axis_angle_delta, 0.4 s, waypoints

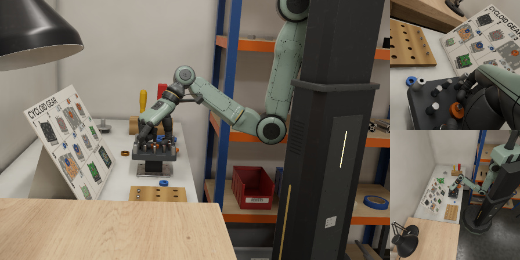R 256 382 80, 2 1 -100, -20 98 1, 24, tips 23 25 128, 23 84 130, 8 53 81, -13 49 73. Base. Camera -864 949 487, 81 -52 -26, -52 -85 7

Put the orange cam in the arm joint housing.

position: 0.0 0.0 1.9; rotation: -0.11 -0.48 0.87 0.1; gripper: 3.9; thumb: -0.4 -1.1 1.1; index: -0.3 1.3 0.8; middle: 0.0 -0.1 0.6; ring: 0.0 -0.1 0.5
base: 0.0 0.0 0.0
